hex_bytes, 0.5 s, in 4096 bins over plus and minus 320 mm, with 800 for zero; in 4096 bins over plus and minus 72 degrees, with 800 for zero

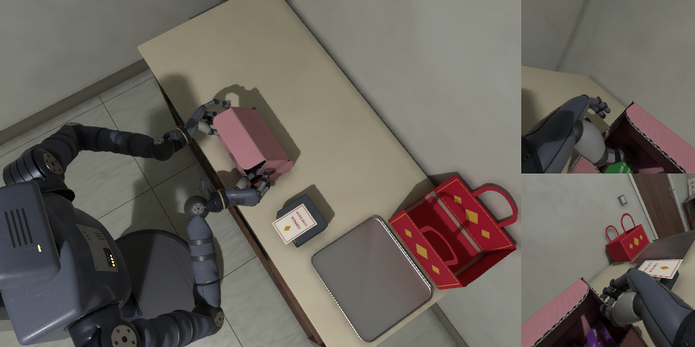R 7 1150 389, 49 30 82, 87 -14 -47, 2, tips 15 37 124, 24 56 126, 5 52 126, -10 43 56, -22 42 51. L -105 1152 569, 95 32 7, 2 14 -99, 69, tips 15 -4 124, 23 -91 124, 6 -87 125, -10 -39 63, -21 -40 58. Base. Camera 2054, 0 95 32, 100 0 0

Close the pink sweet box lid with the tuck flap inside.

800800800800800800FF18008008008008008008008008008008008008008008007F97EF7AE8008008004557FE7F58028058078098008008008027FA80D7FE800807800800800
